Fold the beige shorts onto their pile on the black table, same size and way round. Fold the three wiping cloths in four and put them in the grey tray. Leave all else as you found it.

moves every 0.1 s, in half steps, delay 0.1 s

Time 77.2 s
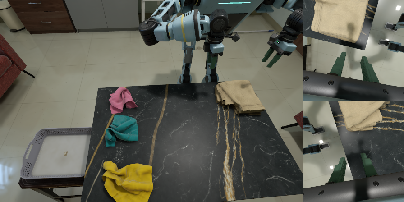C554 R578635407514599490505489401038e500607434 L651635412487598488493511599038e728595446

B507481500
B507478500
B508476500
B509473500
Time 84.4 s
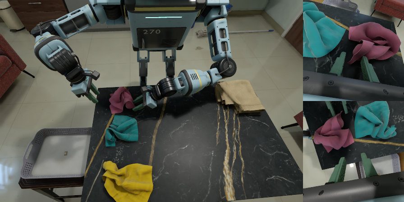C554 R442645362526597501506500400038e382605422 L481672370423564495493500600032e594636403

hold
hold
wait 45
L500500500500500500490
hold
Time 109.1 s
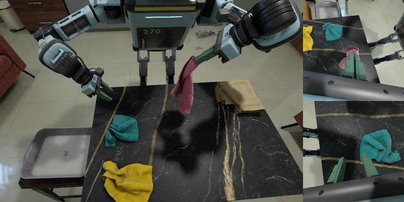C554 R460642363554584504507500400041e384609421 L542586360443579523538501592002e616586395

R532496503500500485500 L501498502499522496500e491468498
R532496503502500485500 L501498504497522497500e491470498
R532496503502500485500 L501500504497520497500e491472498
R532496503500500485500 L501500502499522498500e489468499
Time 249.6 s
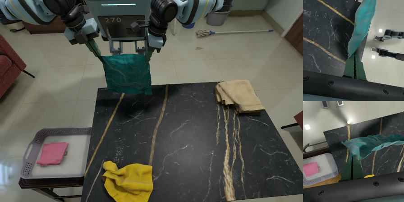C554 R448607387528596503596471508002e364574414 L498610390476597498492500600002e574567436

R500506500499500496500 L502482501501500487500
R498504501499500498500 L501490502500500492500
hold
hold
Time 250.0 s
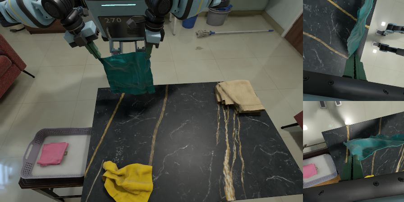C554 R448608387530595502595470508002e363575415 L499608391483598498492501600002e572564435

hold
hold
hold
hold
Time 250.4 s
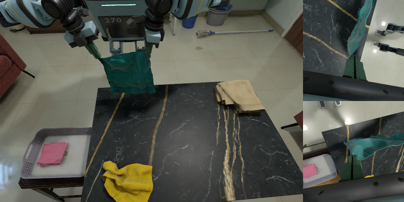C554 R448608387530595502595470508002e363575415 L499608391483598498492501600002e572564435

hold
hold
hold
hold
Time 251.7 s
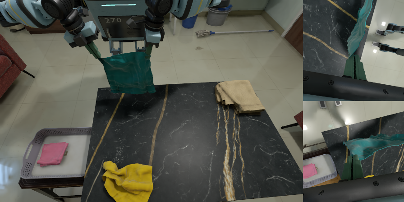C554 R448608387530595502595470508002e363575415 L499608391482598498492501600002e572564435

hold
hold
hold
R501500504 L501500504
R500500508 L500500508
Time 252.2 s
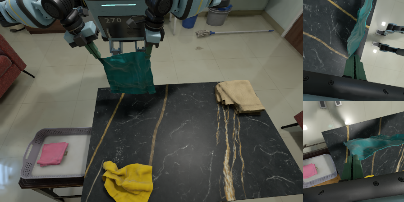C554 R448608387530595502595470508002e363575415 L499608391482598498492500600002e572564435

R500500515499500498500 L500500515
R500502521 L502500520
R499504527498500499500 L502502529498500501500
R499504534 L499504534498500499500e515490516
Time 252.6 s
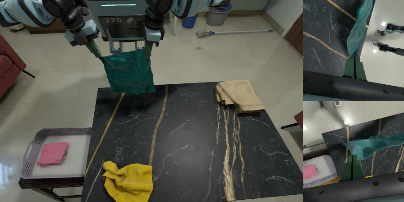C554 R448608390531595502595469508002e361575416 L499608394482598498492501600002e574564437

R498506538498500501500 L500508537498500499500
R499510540496500501500 L499508540
R498512538 L501512539498500501500
R498514538498500499500 L500512537496500499500
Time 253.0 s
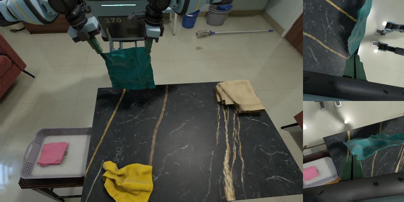C554 R448609398531595499595469509002e358575417 L499610403483598496492503600002e578563440

R498516536498500499500e486500508 L500514535
R499518534498500499500e487500506 L497514534498502501500
R499518532498500499500e489502505 L499518534496502501500
R499520532496500499500 L499520532496500499500
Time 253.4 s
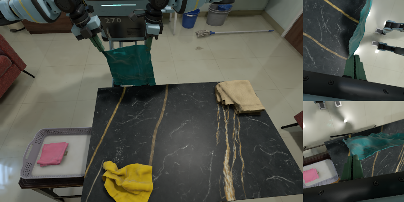C554 R448613406532595497594468509002e355576419 L499613410483598493493505600002e580564443

R497522532 L497522532
R497526532498500501500 L497526532498500499500
R498532528498500501500 L498532528496500501500
R498534523498500501500 L498534523
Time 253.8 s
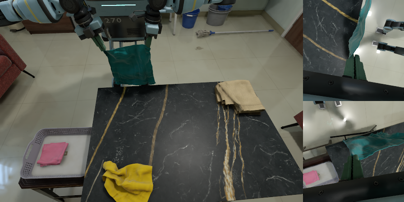C554 R447618413532595495594469510002e353578419 L498618417484598491492508599002e582566444

R498536515 L499536517
R500538506 L500538506e501512498
R499542498 L501542498502500499500e498514494
R502542491502500499500 L502542491e498518492
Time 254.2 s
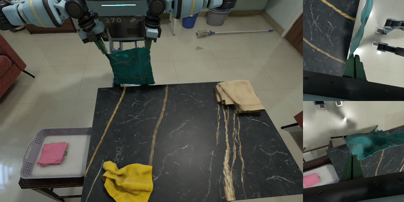C554 R447626416532595494594469510002e353582419 L498626420483598490492509599002e583569443

R502534485504500501500 L500534485504500499500
R502526479506500500500 L501526481504500501500
R502516472506500500500 L502516472506500500500
R503512468 L505512465506500500500
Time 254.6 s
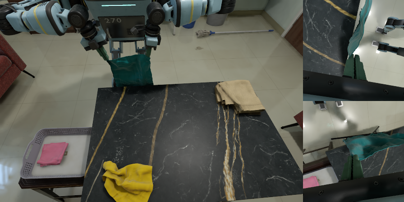C554 R447633412532595497595469509002e353586418 L498633416483598493492505600002e582573441

R504508462504500501500 L504508462504500501500
R503506460506500500500e507500496 L504508462504500501500
R501504473504500499500 L503504474
L501502489
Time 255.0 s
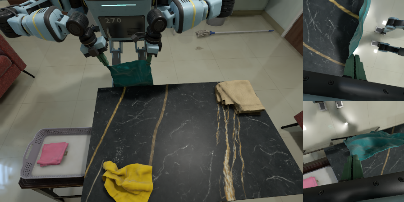C554 R448635404531595501595469508002e355587418 L499635408483598498492501600002e580574439

hold
hold
hold
hold
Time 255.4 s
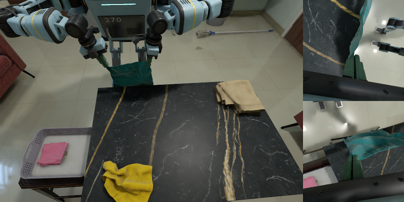C554 R448635404531595501595469508002e355587418 L499635408483598497492501600002e580574439

hold
R502500499
hold
hold
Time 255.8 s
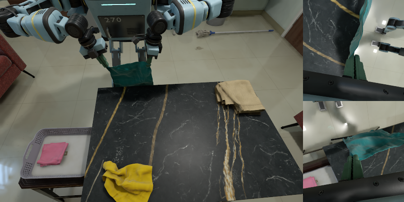C554 R448635404531595501595469508002e355587418 L499635408483598497492501600002e580574439

hold
hold
R501502483502500499500 L501504483502500499500
R503508466504500501500 L503508466504500501500
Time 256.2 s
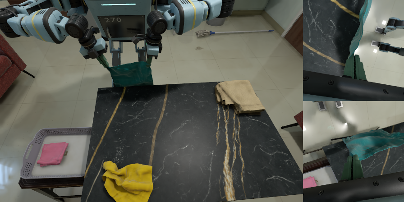C554 R448635404531595501595469508002e355587417 L499635408483598497492501600002e579574438

R502512458504500501500 L503512460504500501500
R503512460504500499500 L503512460504500501500
R504510462504500499500 L504512462
R504512462 L504512463502500499500
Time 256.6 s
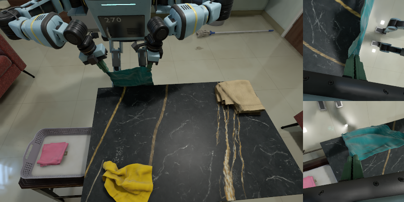C554 R449637395531595504595468507002e358589416 L500637399482598501492497600002e577577435

R504512462502500501500 L504512463502500499500
R504512462 L504514462504500499500
R504512462502500499500 L502514462
R502514462504500499500 L502512462502500501500
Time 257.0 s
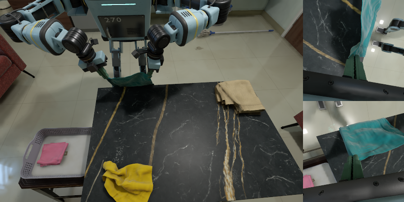C554 R449640387531595506595469506002e362591414 L501640391483598503492495600002e573579432

R504512463 L504512462502500501500
R504512463502500499500 L504514463e482502487
R504514462502500499500 L504514463502500499500
R504514462 L504512462
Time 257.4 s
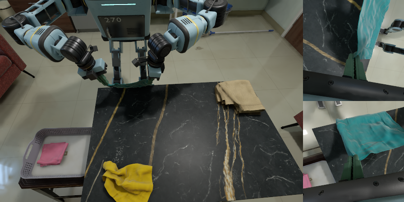C554 R450643379531595509595469505002e367593412 L501643383482598505493494600002e569580429

R504512462502500499500e526498488 L504514462502500499500
R504514462 L504514462
R504512462502500499500 L502514464502500501500
R504514462 L502512462
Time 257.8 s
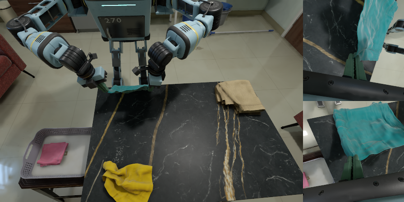C554 R451646370531595510595468505002e372594410 L502646375482598507493492599002e564583426

R504514462 L504512462
R502514462 L504512462
R504512462 L504512462
R504512462 L504512462
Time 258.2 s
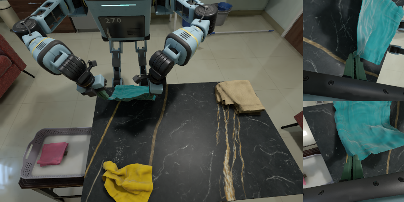C554 R451649362531594511595468505002e379595408 L502649366482598507493491599002e558586423

R504512463 L504512463
R503512468 L503512468
R503508474 L502508472
R502506479 L500506479
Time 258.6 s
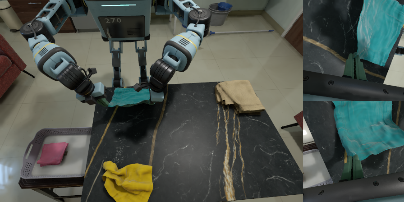C554 R452651355531595511595469505002e385596407 L503651359482598507493491599002e552588420

R502504485 L501504487
R500504492 L502504491
hold
L499500498502500499500
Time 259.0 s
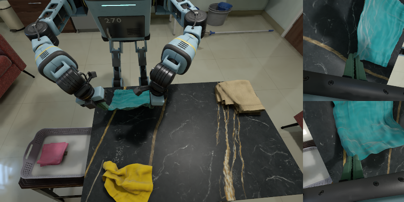C554 R452652352531595511595469505002e388596407 L503652356482598507493491599002e550589419

hold
hold
hold
hold
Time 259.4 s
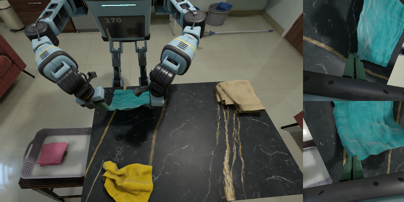C554 R452652352531595511595469505002e388596407 L503652356482598508493491599002e549589419

hold
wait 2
R501500502500502500500 L501500504498500499500
R502500506498502499500 L502500506496500499500
R502500514491504498500 L502500508489502499500
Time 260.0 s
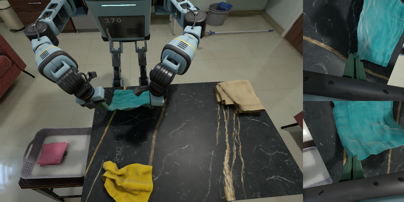C554 R452652352531595510595468504002e387596407 L503652357482598506493492599002e551589420

R502500522487504498500 L503502512485504498500
R504498528484506496500 L503502518483504499500
R504500530484506496500 L504502522481504499500e545486520
R504500530484506496500 L504504522479506498500e544482523
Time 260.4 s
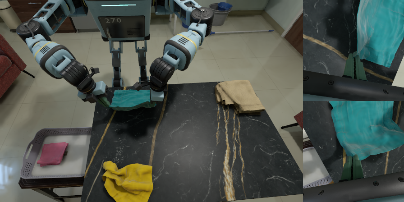C554 R453652358533594498594467504002e376597409 L504652360484598494496505600002e560587424

R503500530482506497500 L504504522479506498500
R503500532484506496500 L504504522479504500500
R505504532486506496500 L505506524481502499500
R504506530486506496500 L505508524483502499500
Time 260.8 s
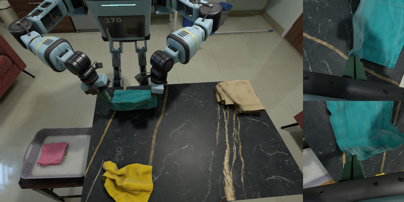C554 R454652365536592485593465504002e368596412 L505653365484597479499521598002e568584428

R504508530487506498500 L505510524485500498500
R504512530487504498500 L503512524485500500500
R504514530487504498500 L503512524485500500500
R503516530487506498500 L505514526485500498500
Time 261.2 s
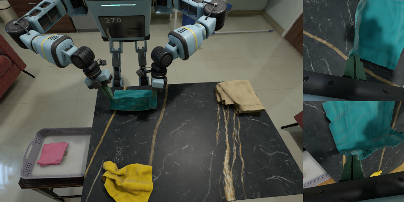C554 R455655371537589474593463505002e363598414 L506656370485594469499532595002e574585432

R502516529487506498500e489504505 L505514526485500498500
R504516528487506498500 L503514524485500498500
R504514528489504497500 L503514524487500499500
R502516529489504499500 L503516526487500499500
